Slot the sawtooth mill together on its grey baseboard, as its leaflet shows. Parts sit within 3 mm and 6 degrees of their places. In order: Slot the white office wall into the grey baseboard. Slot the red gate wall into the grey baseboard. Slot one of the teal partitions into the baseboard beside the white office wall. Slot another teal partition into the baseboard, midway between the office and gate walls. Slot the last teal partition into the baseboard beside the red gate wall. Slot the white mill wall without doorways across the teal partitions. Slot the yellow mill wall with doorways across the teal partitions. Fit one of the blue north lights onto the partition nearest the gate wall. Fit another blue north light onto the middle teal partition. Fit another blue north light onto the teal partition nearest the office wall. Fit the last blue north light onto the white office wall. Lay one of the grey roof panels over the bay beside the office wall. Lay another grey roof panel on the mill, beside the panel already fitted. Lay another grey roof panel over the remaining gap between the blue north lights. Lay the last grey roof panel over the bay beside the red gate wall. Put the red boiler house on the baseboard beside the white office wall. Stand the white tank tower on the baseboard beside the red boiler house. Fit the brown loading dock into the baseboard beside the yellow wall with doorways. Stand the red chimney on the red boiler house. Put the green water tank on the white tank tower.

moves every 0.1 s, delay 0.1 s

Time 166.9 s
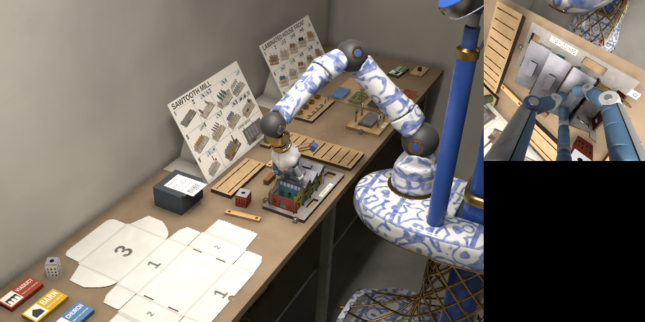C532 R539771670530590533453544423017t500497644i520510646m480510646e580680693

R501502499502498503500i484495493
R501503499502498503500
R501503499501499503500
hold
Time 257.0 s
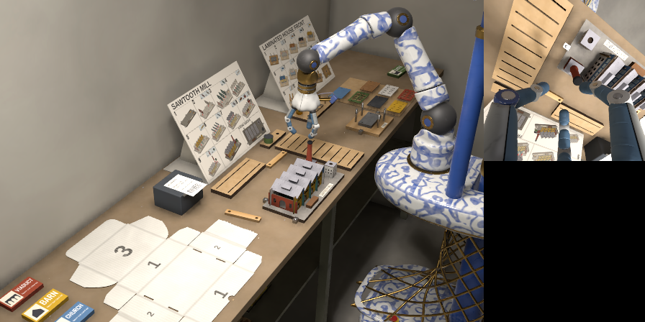C532 R548756717500600501452501412054t500465646i530517646m470517646e623672743

R474515540500494500500
R474517540500494500500
R474518541500494500500
R474519541500494501500
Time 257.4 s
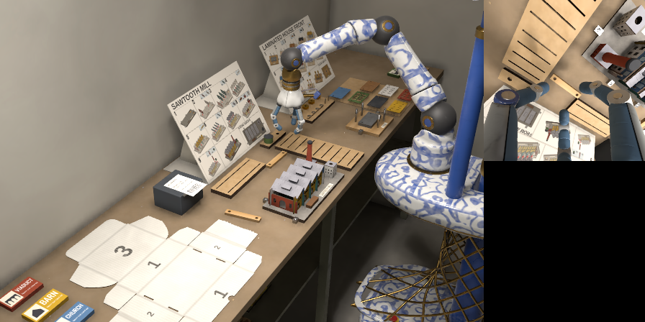C532 R537762734501600500459501409054t500465646i530517646m470517646e616682751

R474520539500494501500
R474520538500495501500
R477520534500495501500
R481519528500496501500
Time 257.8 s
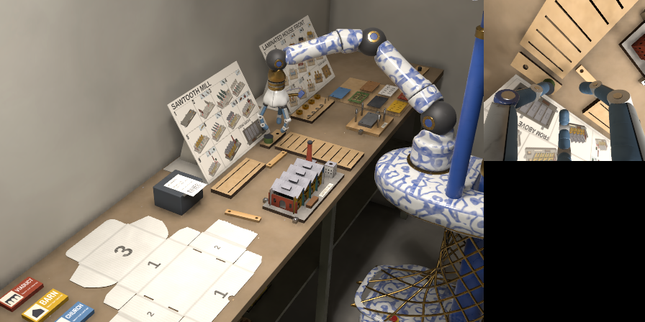C532 R526771751501600499467499406054t500465646i530517646m470517646e607694756

R487517520501497501500
R492513512501498500500
R496507505
R498502501500499501500
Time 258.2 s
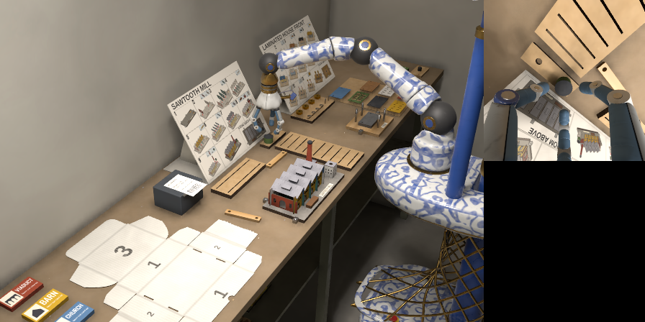C532 R522778759501600499471500404054t500465646i530517646m470517646e602702758

hold
hold
hold
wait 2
R500508499t500504500i496498500m504498500e499506504
